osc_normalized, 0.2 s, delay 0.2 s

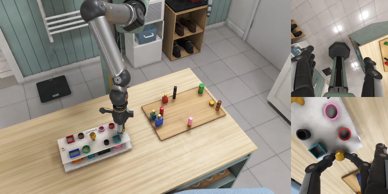R 80 -713 83, 0 1 -100, 0 100 1, 18, tips 0 -17 144, 23 94 137, 0 18 146, -23 94 136. L 484 29 315, 0 0 -100, 0 -100 0, 126, tips 0 76 145, 23 -74 147, 0 -74 147, -23 -74 147. Base. Camera 256 -1425 1122, -6 66 -75, 100 10 0

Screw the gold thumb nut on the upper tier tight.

[-0.002, -0.001, 0.001, -0.006, -0.002, -0.255, 0.96, 0.000, -0.009, 0.010, 0.000, -0.038, 0.013, 0.000, 0.000, 0.000, 0.000, -0.014, 0.010, 0.000, 0.000, 0.000, 0.000, 0.000, 0.000, -1.00, 0.000, 0.000, 0.000, 0.000, 0.000, 0.000, 0.000, 0.000, 0.000, 0.000, 0.000, 0.000, 0.000, 0.000, 0.000]
